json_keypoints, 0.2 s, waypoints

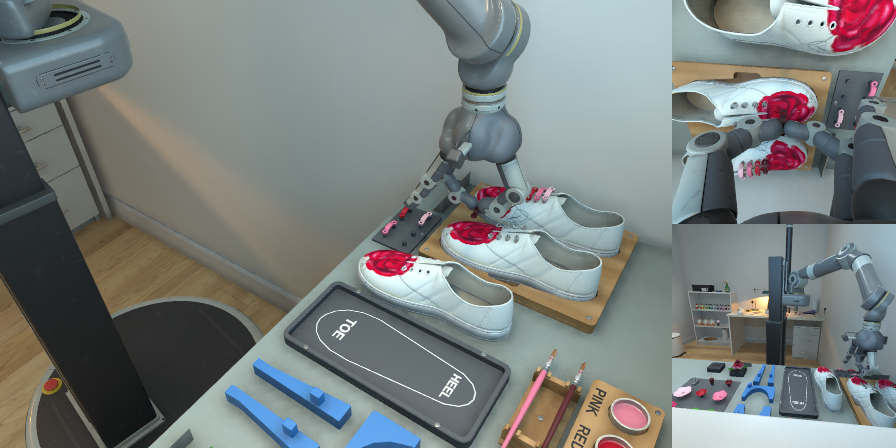R 438 -573 104, 1 -7 -100, -18 98 -7, 1, tips 0 -14 158, 30 102 174, 0 10 160, -30 103 173. Base. Camera -174 -943 645, 50 59 -63, 73 -68 -5
{"arm": {"points": [437.6, -563.9, 223.9, 440.2, -582.9, 105.0, 436.6, -562.7, 103.5], "thumb": [0.0, -13.9, 158.4], "index": [30.3, 102.2, 173.9], "middle": [0.0, 9.9, 160.3], "ring": [-30.3, 103.3, 173.2]}, "base": [0.0, 0.0, 0.000]}

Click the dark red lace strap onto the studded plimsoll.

{"arm": {"points": [445.3, -587.2, 214.5, 448.8, -606.7, 95.7, 445.2, -587.1, 94.1], "thumb": [0.0, -9.7, 155.5], "index": [30.3, 108.1, 169.5], "middle": [0.0, 3.5, 156.8], "ring": [-30.3, 107.6, 170.2]}, "base": [-0.1, 0.0, 0.000]}
